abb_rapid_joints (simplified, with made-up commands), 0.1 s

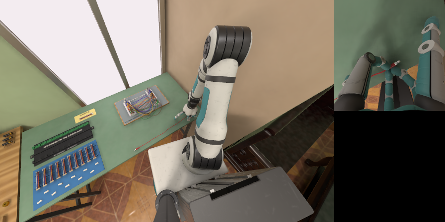R joints 22 31 135 4 13 140, 393 -129 16, 3 0 -100, -97 -25 -3, 4, tips 0 -9 132, 105 -34 136, 7 9 133, -6 8 132, -103 -33 137. Torso joints 701. Base. Camera 9 165 832, 50 -15 -85, -29 -96 0
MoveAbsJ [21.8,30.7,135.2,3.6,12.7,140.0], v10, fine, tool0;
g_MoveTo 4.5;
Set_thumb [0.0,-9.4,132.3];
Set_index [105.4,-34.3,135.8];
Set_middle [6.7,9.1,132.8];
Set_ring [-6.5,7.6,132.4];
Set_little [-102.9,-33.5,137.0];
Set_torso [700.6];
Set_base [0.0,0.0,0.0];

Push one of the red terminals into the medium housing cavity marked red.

MoveAbsJ [21.0,22.4,137.5,12.4,17.2,122.2], v400, fine, tool0;
g_MoveTo 0.0;
Set_thumb [0.0,-6.5,130.2];
Set_index [105.9,-34.6,135.8];
Set_middle [3.9,5.7,130.3];
Set_ring [-4.1,5.5,130.3];
Set_little [-100.7,-32.5,138.6];
Set_base [0.2,0.0,0.0];
